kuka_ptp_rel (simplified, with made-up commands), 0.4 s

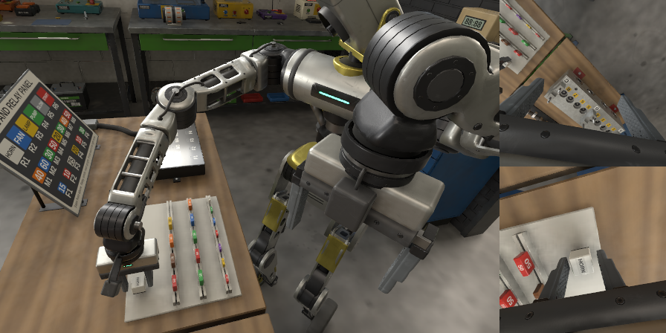R joints 81 13 -108 45 -82 69 -24, 578 -146 17, 0 0 -100, 83 -55 0, 42. L joints 122 37 -99 85 -66 102 -132, 464 192 368, 0 0 -100, 0 100 0, 110. Torso joints 429. Base. Camera 695 229 634, -62 -48 -62, -65 75 8

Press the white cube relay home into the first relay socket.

R: PTP_REL {A1 -0.03, A2 -0.03, A3 0.01, A4 -0.06, A5 0.01, A6 0.02, A7 -0.04}
R: GRIP(17.0)
